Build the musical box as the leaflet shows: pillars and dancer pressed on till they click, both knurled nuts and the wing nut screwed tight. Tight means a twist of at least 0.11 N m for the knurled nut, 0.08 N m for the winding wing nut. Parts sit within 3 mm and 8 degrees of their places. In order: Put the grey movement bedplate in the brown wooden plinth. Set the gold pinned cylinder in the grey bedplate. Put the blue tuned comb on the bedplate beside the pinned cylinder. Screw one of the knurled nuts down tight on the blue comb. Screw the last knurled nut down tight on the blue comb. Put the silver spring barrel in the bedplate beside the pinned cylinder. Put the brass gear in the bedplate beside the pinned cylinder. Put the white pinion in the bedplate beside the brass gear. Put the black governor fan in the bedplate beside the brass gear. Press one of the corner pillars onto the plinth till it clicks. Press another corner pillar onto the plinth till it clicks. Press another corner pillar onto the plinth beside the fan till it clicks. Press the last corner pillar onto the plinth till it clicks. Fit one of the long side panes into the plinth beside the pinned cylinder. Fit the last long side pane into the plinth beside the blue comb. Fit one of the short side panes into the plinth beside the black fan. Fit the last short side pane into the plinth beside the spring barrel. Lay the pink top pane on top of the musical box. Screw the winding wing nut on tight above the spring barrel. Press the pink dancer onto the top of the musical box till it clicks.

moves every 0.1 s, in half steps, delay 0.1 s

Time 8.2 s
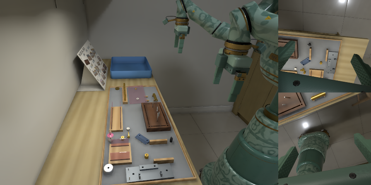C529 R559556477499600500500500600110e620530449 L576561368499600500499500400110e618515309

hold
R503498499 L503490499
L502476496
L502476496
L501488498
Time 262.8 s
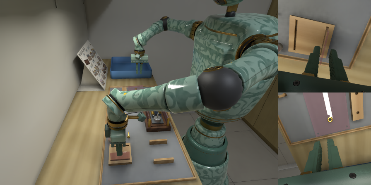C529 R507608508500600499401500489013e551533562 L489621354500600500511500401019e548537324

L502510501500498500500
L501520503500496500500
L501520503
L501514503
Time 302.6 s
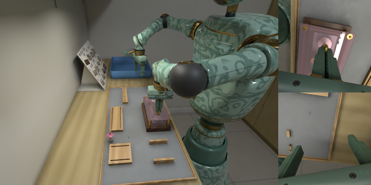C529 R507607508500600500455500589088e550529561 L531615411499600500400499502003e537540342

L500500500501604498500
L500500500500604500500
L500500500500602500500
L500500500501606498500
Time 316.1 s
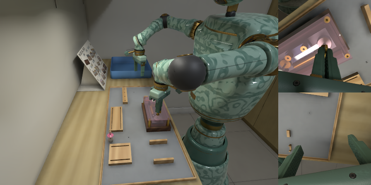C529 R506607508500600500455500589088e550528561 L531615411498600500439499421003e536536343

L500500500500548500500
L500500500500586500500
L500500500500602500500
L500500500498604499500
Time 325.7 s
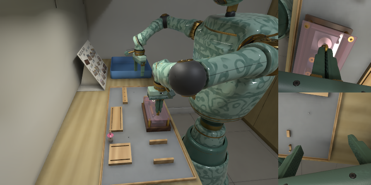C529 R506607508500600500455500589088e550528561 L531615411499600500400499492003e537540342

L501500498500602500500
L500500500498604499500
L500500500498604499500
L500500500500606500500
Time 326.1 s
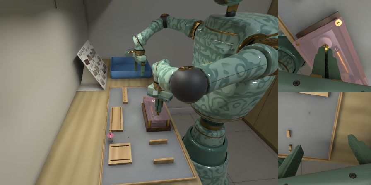C529 R506607508500600500455500589088e550528561 L531615411500600500423500564003e538543341

L500500500500604500500
L500500500500604500500
L500500500500606500500
L500500500500604500500
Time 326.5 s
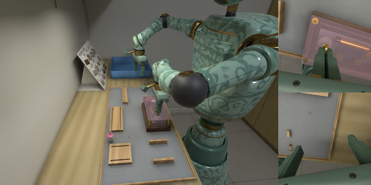C529 R507607508500600500455500589088e550528561 L531615410499600500492500600003e539547340

L500500500500604500500e505522498
L499500502500578500500
L499500502500536500500
hold
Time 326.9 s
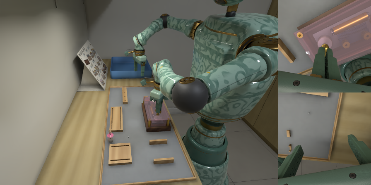C529 R507607508500600500455500589088e550529561 L531615410499600500559501581003e540551340

hold
L500500500500500500500
hold
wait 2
L500500500500500500539
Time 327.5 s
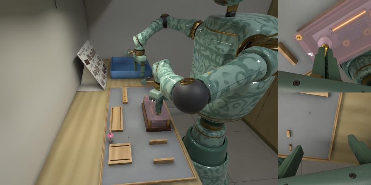C529 R507607508500600500455500589088e550529561 L531615410499600500562501578003e540551340

hold
hold
hold
L502498501500494500500
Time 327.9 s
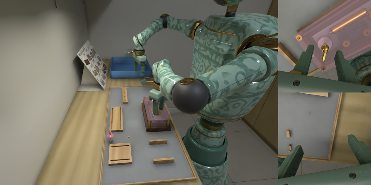C529 R506607508500600500455500589088e550529561 L531616410499600500563501578042e540551340

L502498501500458500500
L499500502500418500500
L500500500500400500500
L500498500500396500500
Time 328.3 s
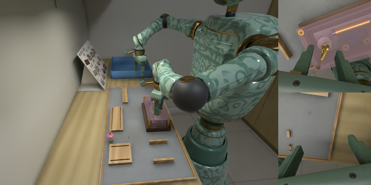C529 R506607508500600500455500589088e550529561 L531616411499600500536501593042e539549340

L502498501500396500500
L502498501501396503500
L502500501501396503500
L500500500500396500500
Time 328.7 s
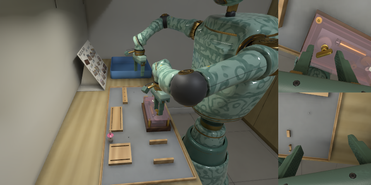C529 R506607508500600500455500589088e550529561 L531615411499600500459500591042e538545341

L500500500500396500500e496490503
L500498500500396500500
L501498498502396501500
L501498498502394501500
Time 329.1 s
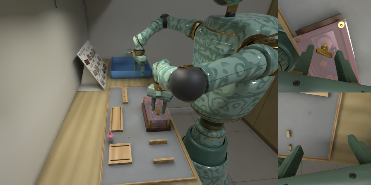C529 R506607508500600500455500589088e550529561 L531615411499600500407499536042e537542341

L500500500500396500500
L502500501500396500500
L500498500500394500500
L501498498502400501460
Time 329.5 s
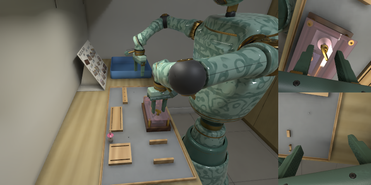C529 R506607508500600500455500589088e550529561 L531615411498600500409498459042e536538343

L500500500500434500460
L502500501500476500470
hold
L500498500500504500500
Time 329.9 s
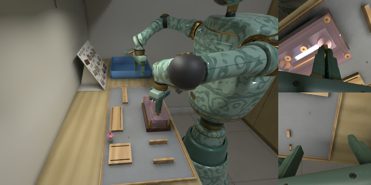C529 R507607508500600500455500589088e550529561 L531615411498600500439499421003e536535343

L500498500500522500500
L500498500500544500500
L500498500499552502500
L500498500499550502500
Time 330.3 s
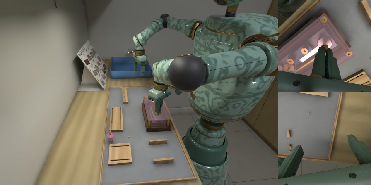C529 R507607508500600500455500589088e550529561 L531615411499600500426499432003e536536343

L500498500500548500500
L500498500500546500500e503514499
L500498500499546502500
L500498500499544502500
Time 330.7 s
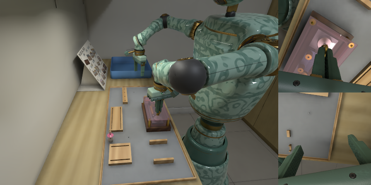C529 R506607508500600500455500589088e550529561 L531615411499600500407499463003e537538342

L500498500497530501500
hold
hold
L500498500499500502510
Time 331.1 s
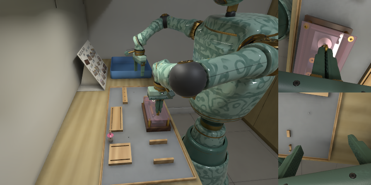C529 R506607508500600500455500589088e550529561 L531615411499600500401499484003e537540342

hold
hold
hold
hold
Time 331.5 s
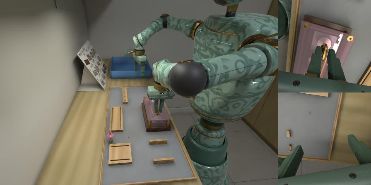C529 R506607508500600500455500589088e550529561 L531615411498600500401498484013e537539342

hold
L500482500
L495466497500498500500
L472458484500492500500
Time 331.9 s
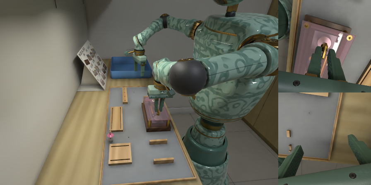C529 R506607508500600500455500589088e550529561 L530613411498600500401498484013e537538342

L450462471501484498531
L429476463501476498500
L417492456500472500500
L413500455498470499500
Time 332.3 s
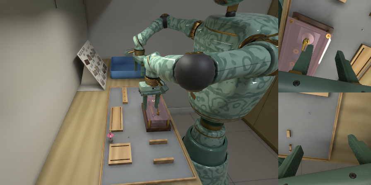C529 R506607508500600500455500589088e550529561 L518606404499600500405499470044e539533338

L413500455498468499500
L413500455500468500500
L414500453500468500500
L414500453500468500500
